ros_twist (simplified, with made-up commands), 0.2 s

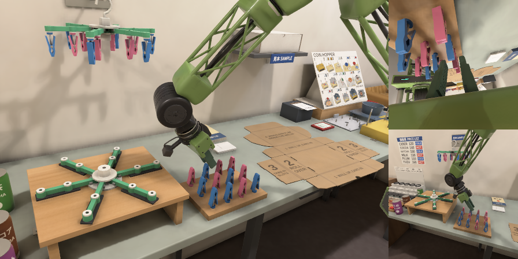R 759 -26 74, -44 -35 -83, 63 -78 0, 27. Base. Camera 751 712 497, 8 -92 -40, -99 -11 7

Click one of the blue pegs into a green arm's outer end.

twist: {linear: {x: -0.002, y: -0.002, z: -0.133}, angular: {x: 0.00, y: 0.00, z: 0.00}}
gripper: {position: 0.027}
cmd_vel: {linear: {x: 0.000, y: 0.000}, angular: {z: 0.00}}
